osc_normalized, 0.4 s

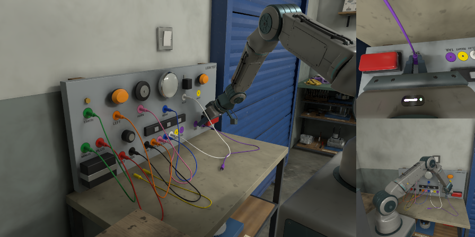R 744 -239 94, 70 10 -71, -14 99 0, 11. Base. Camera 8 620 453, 69 -67 -29, -69 -72 0

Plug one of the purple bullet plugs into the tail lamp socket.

[0.034, 0.006, -0.001, 0.000, 0.000, 0.000, 1.00, -0.002, 0.000, -0.001]
